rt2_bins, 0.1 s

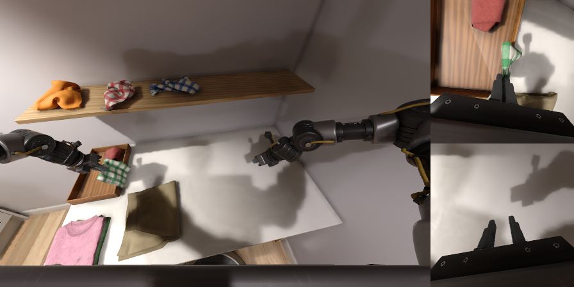R 546 -211 942, 41 24 -88, 48 -87 -1, 29. L 511 555 910, 24 -15 -96, 19 -96 19, 3. Base. Head 0 48. Camera 129 0 1523, 67 0 -74, 0 -100 0

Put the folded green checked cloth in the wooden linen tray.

0 128 128 128 128 128 128 188 127 132 126 125 127 128 247 128 128 128 128 128
